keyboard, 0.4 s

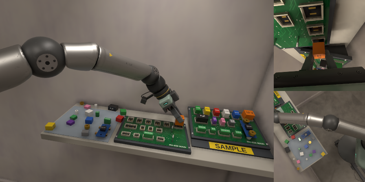R 200 340 579, 64 76 -11, 17 0 99, 29. Base. Camera 401, 2 37 93, 100 -6 0

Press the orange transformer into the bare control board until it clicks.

> a1 f14 w1 j1 x29
